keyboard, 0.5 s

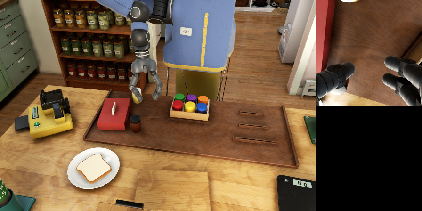R -71 731 995, 7 97 -25, 98 -2 20, 46, tips 0 -35 176, 15 34 178, -15 33 178. Base. Camera 1714, -2 62 78, 100 3 0

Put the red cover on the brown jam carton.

> a116 f1 s8 i1 e11 x1
